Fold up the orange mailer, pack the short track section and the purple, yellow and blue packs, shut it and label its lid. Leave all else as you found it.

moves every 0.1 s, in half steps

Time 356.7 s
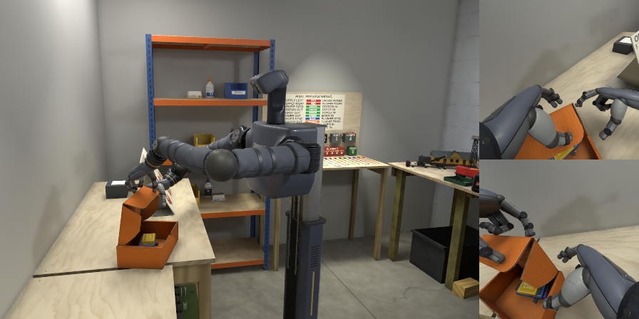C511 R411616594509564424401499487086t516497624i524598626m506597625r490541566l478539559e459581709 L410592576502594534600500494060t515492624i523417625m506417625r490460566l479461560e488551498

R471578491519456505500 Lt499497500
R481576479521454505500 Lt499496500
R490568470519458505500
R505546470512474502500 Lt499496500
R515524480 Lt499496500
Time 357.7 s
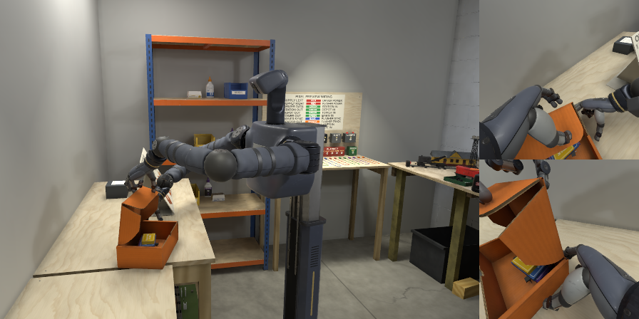C511 R410634588529575441410500456087t515496624i523599625m506597625r490541566l478539559e449582700 L410592575503594534600500494058t515489624i523417625m506417625r490460566l479461560e488551498

Ri500496500 L509508497499496504500t501490500i500505500m500505500r500500499l500500499
Ri501496501 L519514497501494508500t501478497i500510499m500510498r500500497l500500498
Ri501495501 L527518496502498514500t502465492i499517498m500516496l501500497
L531522499501500518500t503463488i499519496m500518495r500500497l501499497
L531524499501500520500t502475491i499514497m500513496r500500497
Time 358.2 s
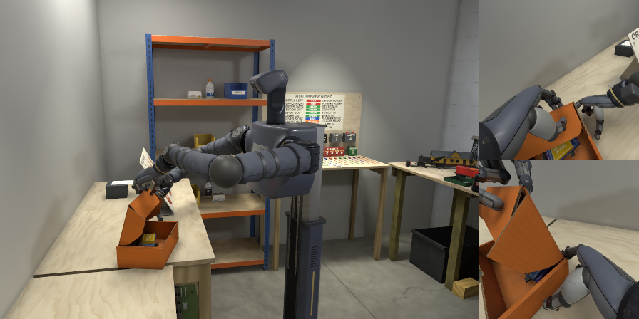C511 R410634588529575441410500456086t515496624i524598625m506597625r490541566l478539559e449582700 L416596575491593534599511496014t517461620i523433624m506432622r490460563l479461556e492554493

Ri500496501 L531526499501500520500t500487496i499511498m500512498r500500497l501499498e524528475
L535530497501500520500t499499501i500506500m500506500r500500497l500500498e526534476
L535532497501500520500t498504503i500502501m500503502r500500497l500500498e525544480
Ri500496501 L520524499500500512500t498505502i500498501m499499501l500500498e516534488
L504516501t498506502i500496501m500497502r500499497l500499498e505512497
